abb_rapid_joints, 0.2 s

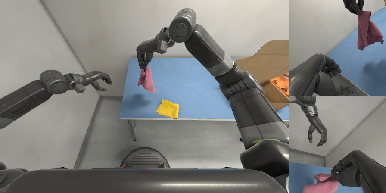R joints 78 25 -53 101 75 -77 5, 482 6 1092, 9 11 -99, 46 88 14, 0, tips 17 42 125, 25 52 126, 4 48 126, -13 47 122, -28 49 110. L joints 43 71 -44 122 69 -41 21, 455 214 974, 18 -30 -94, -84 45 -31, 30, tips 15 -25 124, 21 -69 126, 4 -69 125, -13 -70 122, -28 -72 109. Torso joints 299. Base. Head 0 52. Camera 85 2 1380, 59 0 -81, 0 -100 0
T_ROB_R: MoveAbsJ [77.6,25.3,-53.2,101.0,75.2,-77.3,5.3], vmax, fine, tool0;
T_ROB_R: g_MoveTo 0.0;
T_ROB_R: Set_thumb [16.7,42.3,125.4];
T_ROB_R: Set_index [25.3,52.2,126.2];
T_ROB_R: Set_middle [3.9,48.0,125.5];
T_ROB_R: Set_ring [-12.6,46.6,121.9];
T_ROB_R: Set_little [-28.1,48.6,109.6];
T_ROB_L: MoveAbsJ [42.6,70.8,-44.0,122.2,68.6,-40.9,21.4], vmax, fine, tool0;
T_ROB_L: g_MoveTo 29.7;
T_ROB_L: Set_thumb [14.8,-24.7,124.2];
T_ROB_L: Set_index [21.0,-69.4,125.6];
T_ROB_L: Set_middle [4.3,-69.4,124.9];
T_ROB_L: Set_ring [-12.5,-69.9,121.7];
T_ROB_L: Set_little [-27.6,-72.3,109.4];
Set_torso [298.6];
Set_base [0.0,0.0,0.0];
Set_head [0.0,51.6];

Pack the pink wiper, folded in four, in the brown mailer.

T_ROB_R: MoveAbsJ [77.2,27.1,-52.6,102.3,73.8,-77.2,7.3], vmax, fine, tool0;
T_ROB_R: Set_thumb [17.3,66.9,115.1];
T_ROB_R: Set_index [20.1,37.4,119.9];
T_ROB_R: Set_middle [4.7,41.2,121.8];
T_ROB_R: Set_ring [-12.6,46.5,121.8];
T_ROB_R: Set_little [-28.0,48.5,109.6];
T_ROB_L: MoveAbsJ [39.4,66.7,-43.2,126.2,48.7,-42.5,43.4], vmax, fine, tool0;
T_ROB_L: g_MoveTo 29.8;
T_ROB_L: Set_thumb [14.7,-24.8,124.2];
T_ROB_L: Set_middle [4.3,-69.3,124.9];
T_ROB_L: Set_ring [-12.6,-69.9,121.8];
T_ROB_L: Set_little [-27.5,-73.0,109.4];
Set_base [0.1,0.0,0.0];
